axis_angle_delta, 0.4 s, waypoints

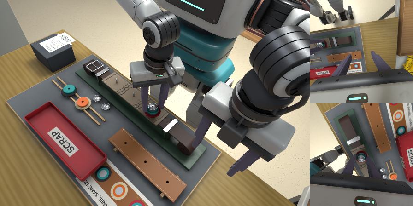R 403 86 104, 0 0 -100, 82 -57 0, 40. L 471 310 202, 0 0 -100, 3 100 0, 78. Base. Camera 703 304 602, -50 -35 -79, -65 76 7

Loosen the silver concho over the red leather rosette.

right position: 0.0 0.0 0.0; rotation: -0.02 0.00 1.00 1.0; gripper: 1.9
left position: 0.0 0.0 0.0
base: 0.0 0.0 0.0
